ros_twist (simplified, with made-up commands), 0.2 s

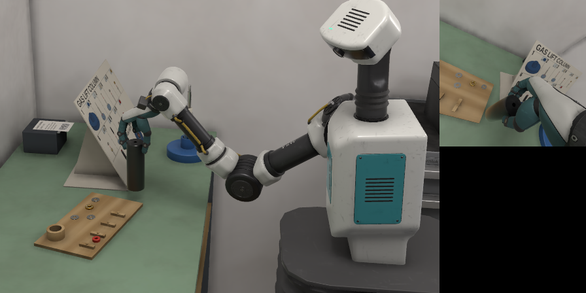R 569 -376 967, 0 0 -100, 90 -44 0, 41, tips 15 16 125, 24 72 126, 6 72 126, -10 43 56, -22 41 51. Base. Camera 282 1217 1692, 3 -91 -41, -100 -6 5

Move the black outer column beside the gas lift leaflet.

twist: {linear: {x: -0.078, y: -0.116, z: -0.047}, angular: {x: 0.00, y: 0.00, z: 0.00}}
gripper: {position: 0.027}
thumb: {thumb_x: 0.000, thumb_y: 0.000, thumb_z: 0.000}
index: {index_x: 0.000, index_y: 0.000, index_z: 0.000}
middle: {middle_x: 0.000, middle_y: 0.000, middle_z: 0.000}
ring: {ring_x: 0.000, ring_y: 0.000, ring_z: 0.000}
little: {little_x: 0.000, little_y: 0.000, little_z: 0.000}
cmd_vel: {linear: {x: 0.000, y: 0.000}, angular: {z: 0.00}}
